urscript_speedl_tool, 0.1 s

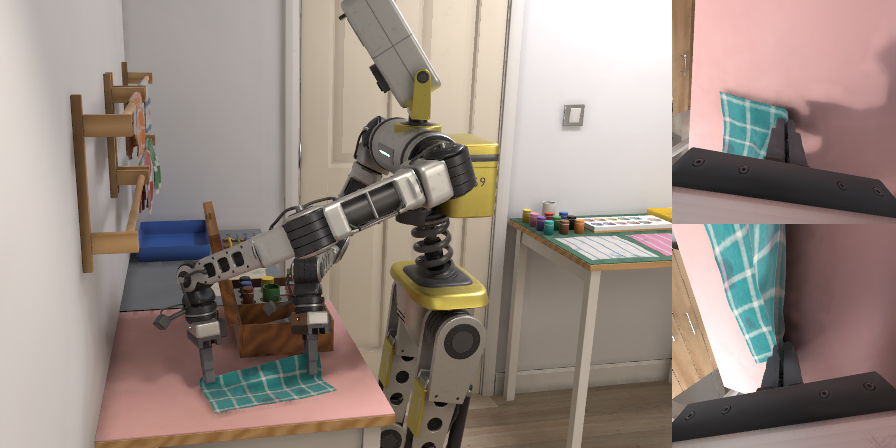R -40 694 1433, 6 93 -37, -36 36 86, 2. L -248 687 1377, 13 98 -16, -38 20 90, 2. Base. Camera 716, 0 25 97, 100 -2 0

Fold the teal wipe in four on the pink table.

speedl(in_tool([-0.006, 0.020, 0.000, 0.00, 0.00, 0.00]), a=5) # right
rq_move(255) # right
speedl(in_tool([-0.001, 0.027, 0.021, 0.00, 0.00, 0.00]), a=5) # left
rq_move(255) # left
set_base([0.000, 0.000, 0.00])
